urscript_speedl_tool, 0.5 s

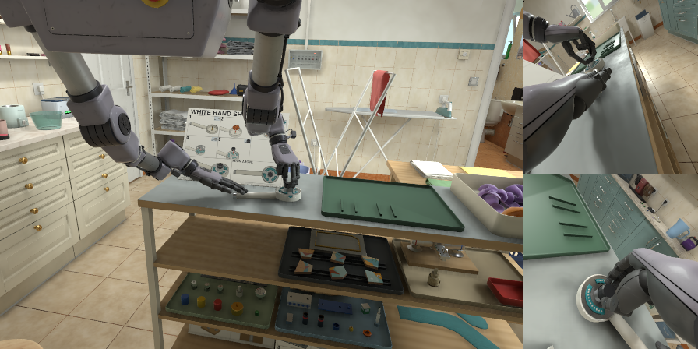R 108 399 1068, 1 100 1, 44 0 -90, 22, tips 14 27 124, 22 64 126, 5 64 125, -12 43 56, -28 41 50. L -140 467 1028, 22 98 -5, -97 21 -11, 30, tips 55 -104 74, 30 -143 97, 5 -154 102, -20 -144 98, -44 -120 88. Base. Camera 459, 1 33 94, 100 -3 0

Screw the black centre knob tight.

speedl(in_tool([0.000, 0.001, 0.000, 0.01, 0.00, 0.13]), a=5) # right
rq_move(237) # right
set_thumb([0.000, -0.008, 0.005]) # right
set_index([0.000, 0.005, 0.002]) # right
set_middle([0.000, 0.006, 0.004]) # right
set_ring([0.000, 0.000, 0.000]) # right
set_little([0.000, 0.000, 0.000]) # right
speedl(in_tool([0.000, 0.000, 0.000, 0.00, 0.00, 0.00]), a=5) # left
rq_move(217) # left
set_thumb([0.000, 0.000, 0.000]) # left
set_index([0.000, 0.000, 0.000]) # left
set_middle([0.000, -0.002, -0.002]) # left
set_ring([0.000, 0.000, 0.000]) # left
set_little([0.000, 0.003, 0.004]) # left
set_base([0.000, 0.000, 0.000])
